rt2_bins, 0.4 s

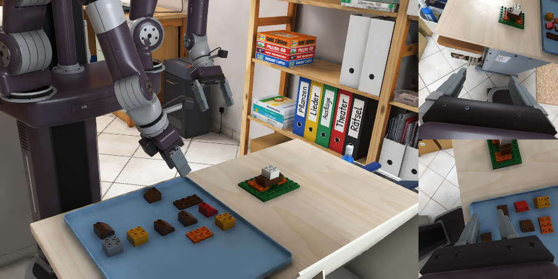R 428 -41 85, 13 45 -88, 97 -25 2, 40. L 261 312 108, 60 -18 -78, -22 -97 6, 94. Base. Camera 1020 -665 537, -57 71 -41, 77 64 4

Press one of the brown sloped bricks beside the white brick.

0 107 99 107 128 128 128 145 128 128 128 128 128 128 0 128 128 128
